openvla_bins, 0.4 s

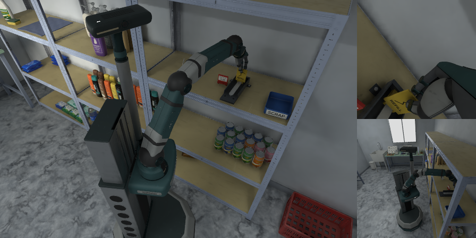R 350 -272 1248, 23 74 64, 53 -64 56, 1, tips 16 35 122, 21 50 125, 4 52 124. Base. Camera 768, -2 -72 -69

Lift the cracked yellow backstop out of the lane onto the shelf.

127 128 125 121 123 134 0 128 131 128 128 126 128 128 126 129 128 128 128
